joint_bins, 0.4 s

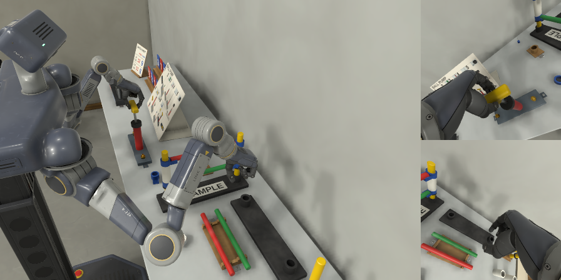R joints 46 68 -45 98 47 -102 24, 541 -270 344, 0 0 -100, 100 -1 0, 17, tips 15 24 124, 15 70 125, 6 44 74, -10 40 66, -22 39 59. L joints 95 45 -48 121 59 -104 -4, 344 410 267, -1 0 -100, -100 -3 1, 22, tips 15 -27 124, 23 -64 125, 7 -65 125, -9 -41 57, -21 -41 53. Torso joints 601. Base. Camera 168 -906 1012, 32 74 -59, 92 -38 2

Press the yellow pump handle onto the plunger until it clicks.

128 128 128 128 128 128 128 45 128 128 128 128 128 128 128 128 128 128 128 128 128 128 128 113 177 152 119 167 114 161 21 128 128 128 128 128 128 128 128 128 127 126 127 128 127 127 128 128 128 128
